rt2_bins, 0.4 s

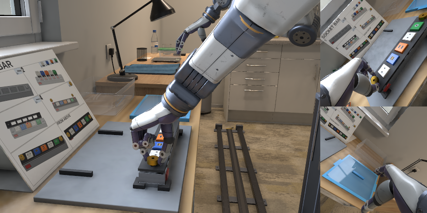R 309 -411 236, 0 0 -100, 100 0 0, 96, tips 15 -12 123, 21 106 124, 4 106 125, -13 107 122, -28 104 102. L 370 233 75, 1 2 -100, -93 36 0, 10, tips 15 -28 124, 16 -63 125, 7 -44 70, -10 -42 62, -22 -41 56. Base. Camera 275 823 368, 13 -95 -28, -99 -14 0

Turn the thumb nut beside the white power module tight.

0 128 128 128 128 128 128 0 128 128 128 128 128 128 128 128 128 128 128 128 128 128 128 128 128 128 128 128 128 255 125 124 128 131 129 127 128 128 128 128 128 128 128 128 128 128 128 128
